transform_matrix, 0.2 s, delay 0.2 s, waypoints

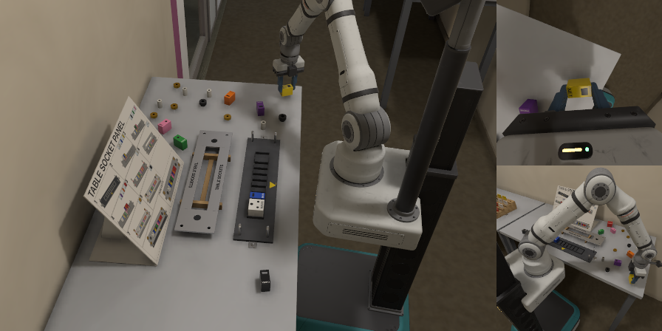R 342 -459 46, 0 0 -100, -86 -51 0, 44. Base. Camera 179 1176 1145, 14 -72 -68, -98 -20 1
matrix: 0.510 -0.860 0.004 0.342 -0.860 -0.510 0.001 -0.459 0.001 -0.004 -1.000 0.046; gripper: 0.044
base: 0.000 0.000 0.000

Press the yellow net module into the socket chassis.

matrix: 0.894 -0.449 0.001 0.360 -0.449 -0.894 0.004 -0.360 -0.001 -0.005 -1.000 0.072; gripper: 0.034
